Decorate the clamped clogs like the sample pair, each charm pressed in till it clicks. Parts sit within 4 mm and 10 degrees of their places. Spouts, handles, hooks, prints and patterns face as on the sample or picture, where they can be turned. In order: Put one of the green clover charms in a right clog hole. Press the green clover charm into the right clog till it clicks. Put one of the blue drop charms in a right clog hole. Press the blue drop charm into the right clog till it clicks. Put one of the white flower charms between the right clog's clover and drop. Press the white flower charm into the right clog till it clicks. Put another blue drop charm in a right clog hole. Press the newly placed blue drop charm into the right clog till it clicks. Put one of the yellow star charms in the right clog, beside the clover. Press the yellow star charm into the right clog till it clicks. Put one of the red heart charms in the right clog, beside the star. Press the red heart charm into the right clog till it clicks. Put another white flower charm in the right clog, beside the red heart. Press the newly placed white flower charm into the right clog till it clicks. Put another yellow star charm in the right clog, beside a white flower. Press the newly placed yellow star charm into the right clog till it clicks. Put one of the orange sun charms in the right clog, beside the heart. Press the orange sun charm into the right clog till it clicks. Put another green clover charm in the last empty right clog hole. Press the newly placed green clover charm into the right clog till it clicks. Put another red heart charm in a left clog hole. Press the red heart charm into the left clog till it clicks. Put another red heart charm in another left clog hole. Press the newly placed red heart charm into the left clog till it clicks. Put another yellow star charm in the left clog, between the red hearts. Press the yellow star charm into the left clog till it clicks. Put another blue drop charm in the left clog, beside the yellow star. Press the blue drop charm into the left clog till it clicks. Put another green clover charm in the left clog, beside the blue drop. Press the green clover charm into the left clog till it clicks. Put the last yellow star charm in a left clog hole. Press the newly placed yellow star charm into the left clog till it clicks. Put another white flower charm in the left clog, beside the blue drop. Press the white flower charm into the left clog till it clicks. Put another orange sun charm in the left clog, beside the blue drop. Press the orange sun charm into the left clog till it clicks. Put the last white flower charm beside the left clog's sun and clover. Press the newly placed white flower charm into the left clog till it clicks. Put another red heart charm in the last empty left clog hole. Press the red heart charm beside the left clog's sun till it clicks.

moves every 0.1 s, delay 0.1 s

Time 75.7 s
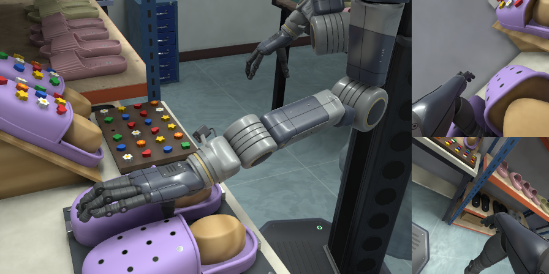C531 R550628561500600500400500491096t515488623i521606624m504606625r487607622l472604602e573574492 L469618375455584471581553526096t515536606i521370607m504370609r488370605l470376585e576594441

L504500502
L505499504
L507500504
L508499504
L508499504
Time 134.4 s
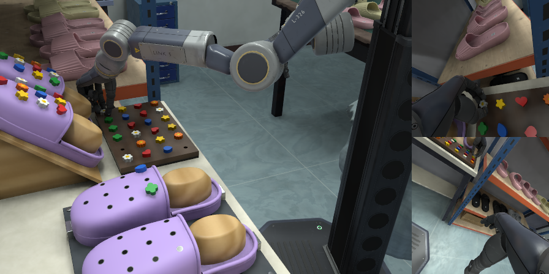C531 R550628561500600500400500491096t515488623i521606624m504606625r487607622l472604602e573575492 L436623490500600500575500433013t515467625i524439625m506440626r490460564l479461557e525575442

L501496500i499505499r500500497
L501491500r500500497l500500498
L501486500500499500500r500500497l500500498
L501477497500496499500
L504471491500492498500r500499497l500499498
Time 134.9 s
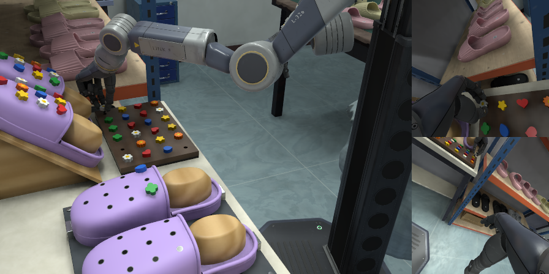C531 R549628561500600500400500491096t515488623i521606624m504606625r487607622l472604602e573575492 L436619490501600500576500435013t515467625i524439626m506440626r491460560l479460554e525575442

L510472476501490498500
L516479461501490498500
L519485453500490498500r499499498l500499498
L520489452500490498500
L519491452500490498500
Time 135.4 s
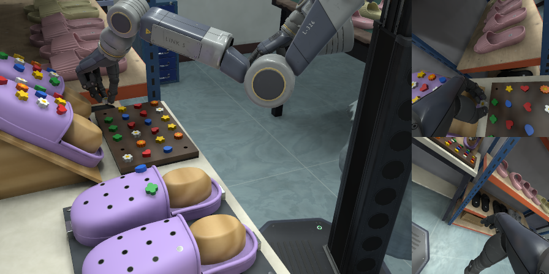C531 R550628561500600500400500491096t515488623i521606624m504606625r487607622l472604602e573575492 L444606470504600502587498451013t515467625i524439626m506440626r490458556l478459551e533581434

L519492452500490497500r500498499
L520492452500490497500
L520492452500490497500
L519492452500491497500
L519492452500491498500
